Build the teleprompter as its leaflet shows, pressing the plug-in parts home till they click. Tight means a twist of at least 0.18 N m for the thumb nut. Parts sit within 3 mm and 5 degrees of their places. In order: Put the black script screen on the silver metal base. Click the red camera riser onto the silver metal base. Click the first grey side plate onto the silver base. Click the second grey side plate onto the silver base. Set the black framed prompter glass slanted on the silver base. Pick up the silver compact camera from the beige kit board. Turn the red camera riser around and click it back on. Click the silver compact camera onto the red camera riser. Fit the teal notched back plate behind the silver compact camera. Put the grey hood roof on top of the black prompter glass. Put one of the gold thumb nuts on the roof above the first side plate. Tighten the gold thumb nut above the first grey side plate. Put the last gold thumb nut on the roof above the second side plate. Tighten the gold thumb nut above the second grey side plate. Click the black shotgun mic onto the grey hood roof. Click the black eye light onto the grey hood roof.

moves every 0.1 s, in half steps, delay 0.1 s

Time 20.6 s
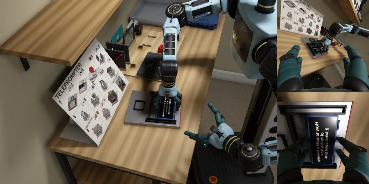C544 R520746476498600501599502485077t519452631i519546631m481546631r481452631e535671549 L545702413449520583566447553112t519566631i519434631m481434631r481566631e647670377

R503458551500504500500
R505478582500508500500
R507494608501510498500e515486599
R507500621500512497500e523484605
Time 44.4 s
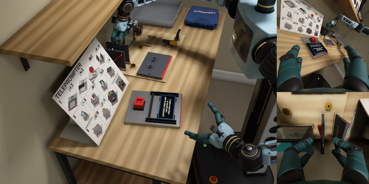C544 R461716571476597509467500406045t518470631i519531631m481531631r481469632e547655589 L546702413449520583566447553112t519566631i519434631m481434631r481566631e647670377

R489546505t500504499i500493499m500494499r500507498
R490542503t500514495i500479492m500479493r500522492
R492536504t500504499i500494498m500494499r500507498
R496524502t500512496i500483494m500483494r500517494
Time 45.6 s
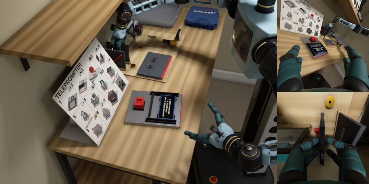C544 R458726571475597508467499406017t518484631i519517631m481517631r481483631e545660586 L545702413449520583566447553112t519566631i519434631m481434631r481566631e647670377

Rt500506500i500495500m500494500r500506500
Rt500505500i500495500m500494500r500506500
Rt500506500i500495500m500494500r500506500
Rt500501500i500495500m500499500r500506500
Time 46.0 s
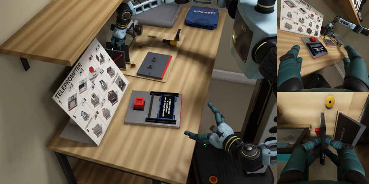C544 R458726571475597508467499406006t518490632i519512631m481511632r481489631e545660586 L545702413449520583566447553112t519566631i519434631m481434631r481566631e647670377

Rt500506497i500492497m500491496r500508496
Rt500517490i500476486m500473484r500524485
Rt500527483i500463473m500460471r500537472
Rt500529480i500460467m500458465r500540467
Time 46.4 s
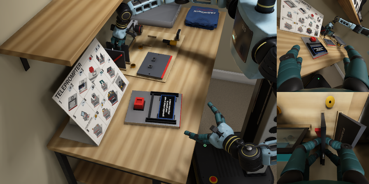C544 R458726571476597508467499406002t518492631i519510631m481510631r481492631e545660586 L545702413449520583566447553112t519566631i519434631m481434631r481566631e647670377

R503494500t500528481i500461468m500458466r500539468
R503474500m500459466
R503452500
R510438497
R520438490
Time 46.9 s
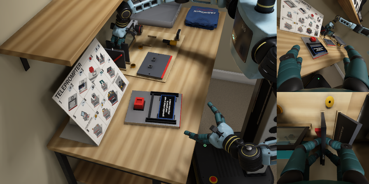C544 R458724571475597508467499406001t518492630i519509631m481509631r481492631e546659587 L545702413449520583566447553112t519566631i519434631m481434631r481566631e647670377

R547452472e520474531
R573468456
R594480444
R603484438
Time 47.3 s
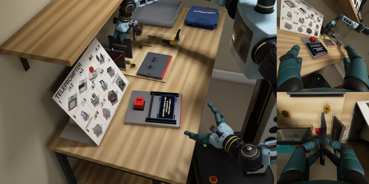C544 R465714567475596508467499406001t518493630i519510631m481509631r481492631e549655592 L545702413449520584566447553112t519566631i519434631m481434631r481566631e647670377

R599484433
R594486427500498497500
R582488419
R577488410500496497500e493492493
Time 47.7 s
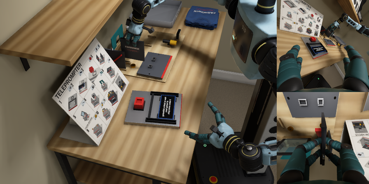C544 R482711556474596508467499406001t518493630i519510631m481509631r481492631e556654598 L546702413449520584566447553112t519566631i519434631m481434631r481566631e647670377

R568488401e478490479
R561488394e466490466
R551490387498496499500e456494454
R544490386t500527483i500461468
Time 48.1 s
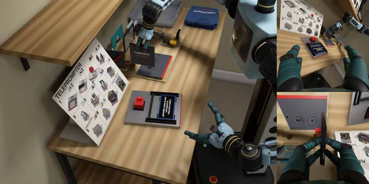C544 R494709539475596508468500405001t518493630i519510631m481509631r481492631e553652596 L545702413449520583566447553112t519566631i519434631m481434631r481566631e647670377

R538492385500496500500
R534494387500496500500
R531498384500494500500
R530500382498494499500e453498408
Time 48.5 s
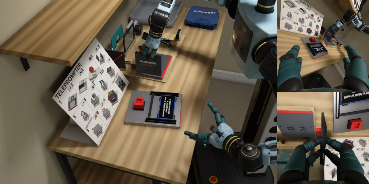C544 R500708521475596508470500405001t518493630i519510631m481509631r481492631e544652584 L545702413449520583566447553112t519566631i519434631m481434631r481566631e647670377

R530504379498492499500e458500404
R527508377497492500500e462504394
R525510375499492502500e471506389
R524512373499492502500e478506383
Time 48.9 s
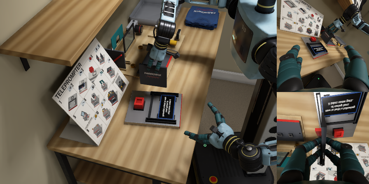C544 R505709499475597507474500404001t518493630i519510631m481509631r481492631e536652567 L545702413449520583566447553112t519566631i519434631m481434631r481566631e647670377

R523514374497490500500
R521516377497490500500
R520518379497490500500
R518520385499490502500
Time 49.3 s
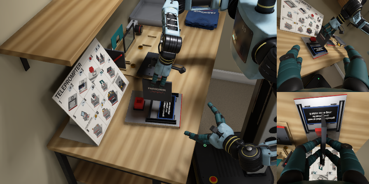C544 R509712474475597506479500402001t518493630i519510631m481509631r481492631e533654546 L545702413449520583566447553112t519566631i519434631m481434631r481566631e647670377

R515524410
R512528442
R506526475
R502522494497498500500
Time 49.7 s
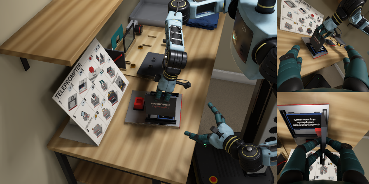C544 R511716456475597505483501401001t518493630i519510631m481509631r481492631e535657529 L545702413449520583566447553112t519566631i519434631m481434631r481566631e647670377

hold
R502506501
R502500501
hold
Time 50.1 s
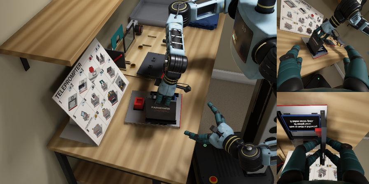C544 R511720455475597504484500401001t518493630i519510631m481509631r481492631e536659528 L545702413449520583566447553112t519566631i519434631m481434631r481566631e647670377

Rt500526483i500460467
hold
hold
hold
R502496504
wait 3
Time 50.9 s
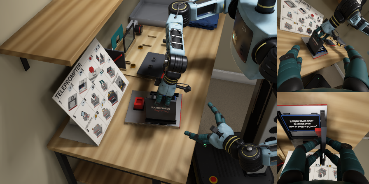C544 R511720455475597504484500401001t518492630i519509631m481509631r481492631e535659529 L545702413449520583566447553112t519566631i519434631m481434631r481566631e647670377

R502502504499498502500
R502508504496498502500
R501512506496498502500
R501516506
R502518504
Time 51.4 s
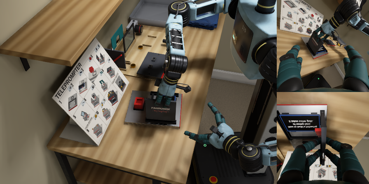C544 R511720455474597503485498401001t518492630i519509631m481509631r481492631e535659530 L545702413449520583566447553112t519566631i519434631m481434631r481566631e647670377

R502518501e502504494
R500516503e501500498
R499512502
R500508503
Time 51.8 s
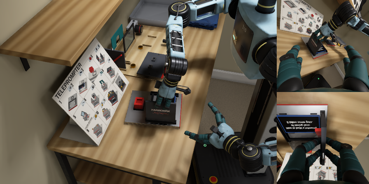C544 R511724455474596502485498401001t518492630i519509631m481509631r481492631e535660530 L546702413449520583566447553112t519566631i519434631m481434631r481566631e647670377

R500512503
R500516503
R499518502
R498522503
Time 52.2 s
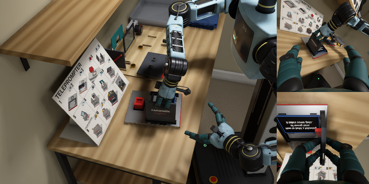C544 R511724455473596502485498401001t518492630i519509630m481509631r481492630e535660530 L546702413449520583566447553112t519566631i519434631m481434631r481566631e647670377

R498522503t500528482i500461469m500459467
R498524503
R498522503
R498512503
R500502503
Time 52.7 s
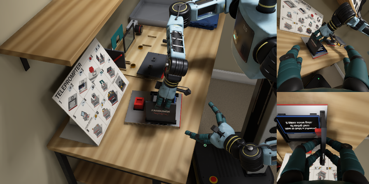C544 R511725455473596501485497401001t518493630i519509630m481509631r481492630e535661530 L546702413449520583566447553112t519566631i519434631m481434631r481566631e647670377

R500496503
R500492503
hold
hold
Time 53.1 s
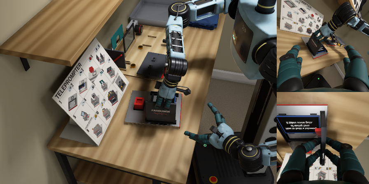C544 R511724455474597502485498401001t518492630i519509630m481509631r481492630e535661530 L545702413449520584566447553112t519566631i519434631m481434631r481566631e647670377

R500496503t500522488i500468479m500467478r500532478
R500498503t500508496i500488494m500487494r500512494
Rt500499500i500501500m500501500r500499500
R500496503t500497500i500503500m500503500r500497500
R503484502t500495500i500504500m500505500r500495500
R509468501t500490500i500510500m500509499r500489500
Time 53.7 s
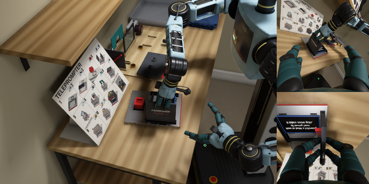C544 R511724456474596502485498401007t518490630i519513631m481512631r481489631e535660530 L546702413449520583566447553112t519566631i519434631m481434631r481566631e647670377

R516448502i500508500
R519434504i500505500m500505500r500494500
R514432512
R502440528500502500500
